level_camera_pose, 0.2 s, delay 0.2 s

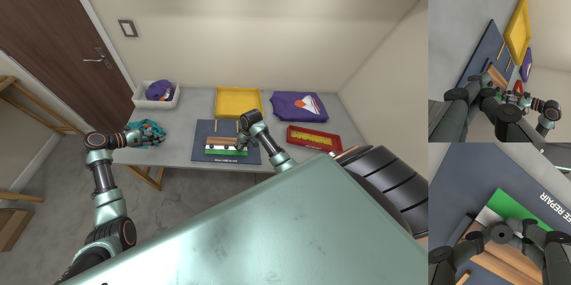R 157 694 409, 0 100 0, -80 0 -60, 15, tips 0 -16 144, 12 16 146, -12 16 145. L -252 546 385, 69 50 52, 40 -87 30, 0, tips 0 -26 140, 12 -20 156, -12 -17 154. Base. Camera 1554, 0 85 53, 100 0 0
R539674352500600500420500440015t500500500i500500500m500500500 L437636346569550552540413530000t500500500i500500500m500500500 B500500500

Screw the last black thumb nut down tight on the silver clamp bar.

R539673352500600500404500527001t500527486i500477490m500479491 Lt500494495i500506498m500504501
